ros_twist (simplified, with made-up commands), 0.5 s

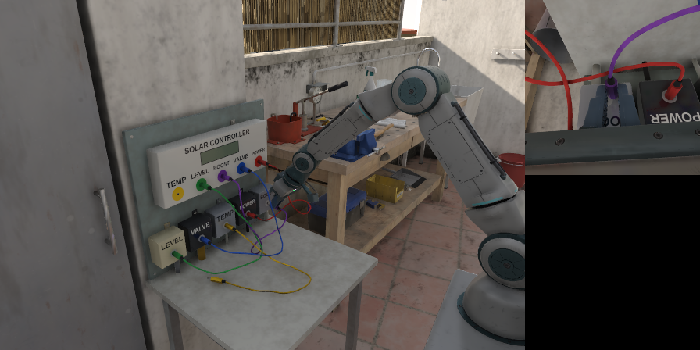R 700 -73 102, 56 -6 -83, 9 100 -1, 12. Base. Camera 97 787 637, 56 -74 -38, -80 -59 -3

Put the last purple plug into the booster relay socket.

twist: {linear: {x: -0.006, y: -0.015, z: -0.009}, angular: {x: 0.00, y: 0.00, z: 0.00}}
gripper: {position: 0.000}
cmd_vel: {linear: {x: 0.000, y: 0.000}, angular: {z: 0.000}}
